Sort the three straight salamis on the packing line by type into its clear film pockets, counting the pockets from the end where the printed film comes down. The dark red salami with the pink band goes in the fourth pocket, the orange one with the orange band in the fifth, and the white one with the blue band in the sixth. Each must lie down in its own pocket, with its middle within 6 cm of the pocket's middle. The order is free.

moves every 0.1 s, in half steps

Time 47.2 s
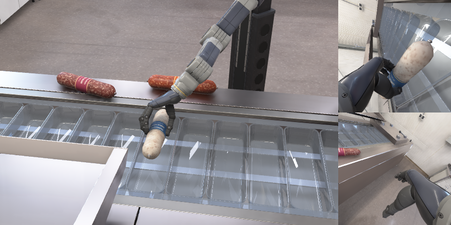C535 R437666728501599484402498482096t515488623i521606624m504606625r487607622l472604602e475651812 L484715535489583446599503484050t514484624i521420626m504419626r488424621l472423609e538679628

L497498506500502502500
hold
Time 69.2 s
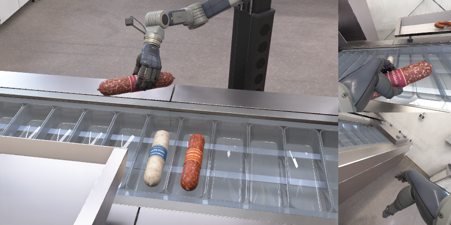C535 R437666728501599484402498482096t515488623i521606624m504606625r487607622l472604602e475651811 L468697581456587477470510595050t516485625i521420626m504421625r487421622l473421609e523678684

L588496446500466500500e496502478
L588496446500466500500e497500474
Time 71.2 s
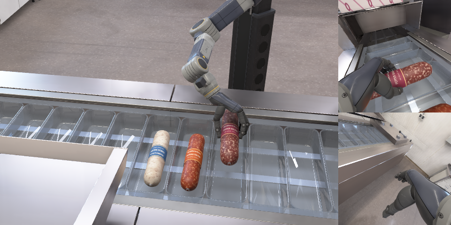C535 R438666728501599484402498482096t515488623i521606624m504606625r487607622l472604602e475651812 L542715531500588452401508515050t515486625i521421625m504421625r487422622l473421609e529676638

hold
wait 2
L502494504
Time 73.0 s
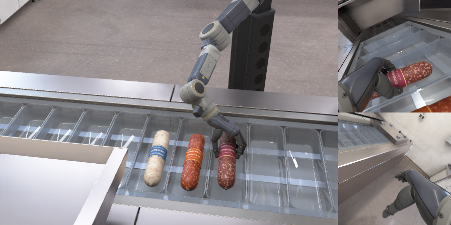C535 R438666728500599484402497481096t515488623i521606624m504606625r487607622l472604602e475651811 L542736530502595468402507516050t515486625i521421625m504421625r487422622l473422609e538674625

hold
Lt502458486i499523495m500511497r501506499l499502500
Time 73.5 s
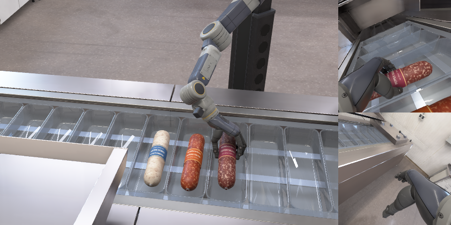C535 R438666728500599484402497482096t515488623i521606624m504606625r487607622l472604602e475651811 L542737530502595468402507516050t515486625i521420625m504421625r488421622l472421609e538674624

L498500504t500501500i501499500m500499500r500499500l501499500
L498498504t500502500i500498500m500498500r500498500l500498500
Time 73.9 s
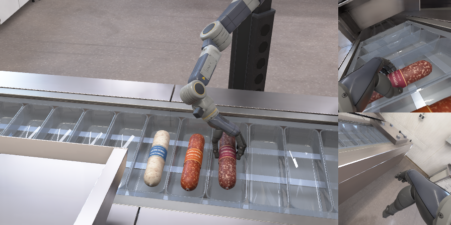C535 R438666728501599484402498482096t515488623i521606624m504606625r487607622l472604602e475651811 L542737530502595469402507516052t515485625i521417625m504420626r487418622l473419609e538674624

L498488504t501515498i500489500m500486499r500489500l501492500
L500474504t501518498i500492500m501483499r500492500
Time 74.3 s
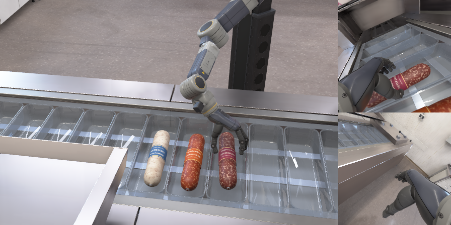C535 R438666728500599484402497482096t515488623i521606624m504606625r487607622l472604602e475651811 L541729530502595468402507516073t516495624i521409625m505405625r487410622l473411609e536673626

L499420506t500515498m500489499l499498500e474478516
L503414512t499505499i500501500m500506500l499498499e472480519
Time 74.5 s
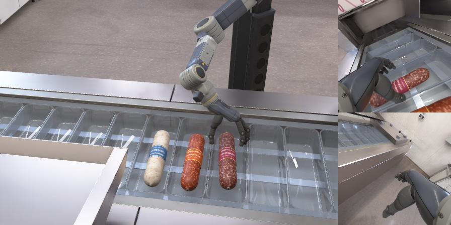C535 R437666728501599484402498482096t515488623i521606624m504606625r487607622l472604602e475651811 L541720531502595468402507516085t516505623i521410625m504400624r487410621l473410609e532671628

L508414519t500494501m500510501e471482525
L513420533t500491501m500509501e468488537
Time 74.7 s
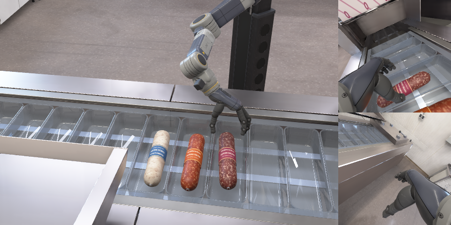C535 R437666728501599484402498482096t515488623i521606624m504606625r487607622l472604602e475651811 L542711533502595469402507517077t515501624i521411625m504408625r487410621l473412609e529669631

L517426548e467494547
L520436560t500496500e471502553
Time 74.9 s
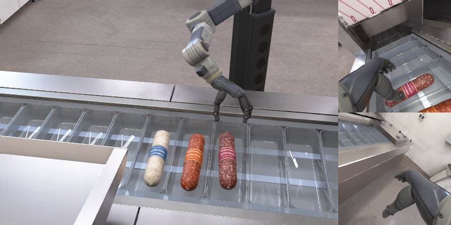C535 R438666728501599484402498482096t515488623i521606624m504606625r487607622l472604602e474651811 L544703539501595469402507517072t516497624i521411625m504410625r487410621l473412609e525668636

L522446564e477506554
L519462554e484506543
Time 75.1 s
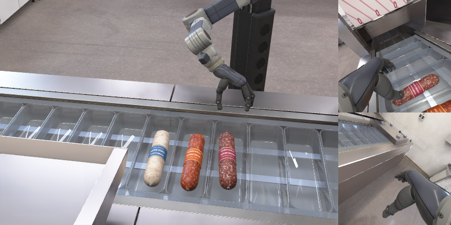C535 R437666728501599484402498482096t515488623i521606624m504606625r487607622l472604602e474651811 L546697546501595468402507517071t515496624i521411625m504410625r487410621l473412609e522669643

L514476538e491504529
L508490519
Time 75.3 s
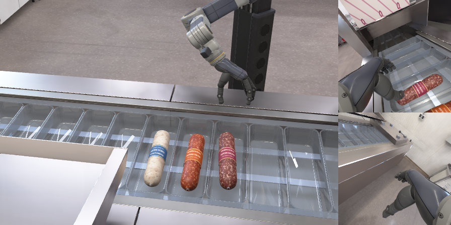C535 R437666728501599484402498482096t515488623i521606624m504606625r487607622l472604602e475651811 L547695550502595468402507517071t515496624i521411625m504410625r487410621l473412609e521669646

hold
hold
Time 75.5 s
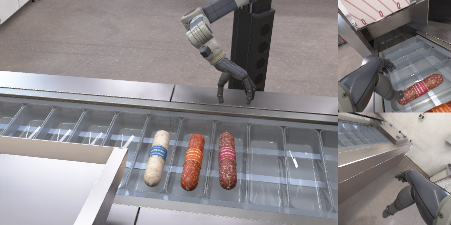C535 R437666728501599484402498482096t515488623i521606624m504606625r487607622l472604602e475651811 L547695550502595469402507517071t515496624i521411625m504410625r487410621l473412609e521670647

hold
hold
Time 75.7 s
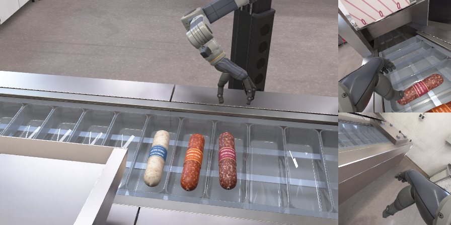C535 R437666728501599484402498482096t515488623i521606624m504606625r487607622l472604602e475651811 L547695550502595469402507516071t515496624i521411625m504410625r487410621l473412609e521670647

hold
hold
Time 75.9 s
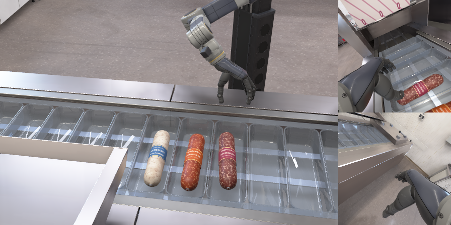C535 R437666728501599484402498482096t515488623i521606624m504606625r487607622l472604602e475651811 L547695550502595469402507516071t515496624i521411625m504410625r487410621l473412609e521670647

hold
hold
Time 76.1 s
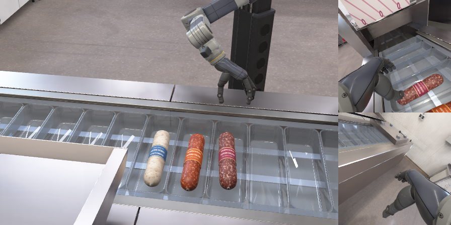C535 R437666728501599484402498482096t515488623i521606624m504606625r487607622l472604602e475651811 L547695550502595469402507516071t515496624i521411625m504410625r487410621l473412609e521670647

hold
hold
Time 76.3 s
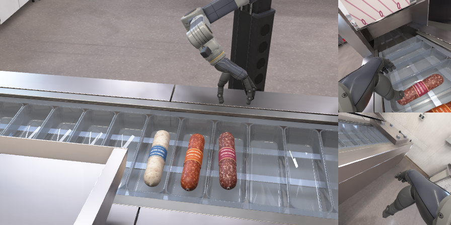C535 R437666728501599484402498482096t515488623i521606624m504606625r487607622l472604602e475651811 L547695550502595469402507516071t515496624i521411625m504410625r487410621l473412609e521670647

done
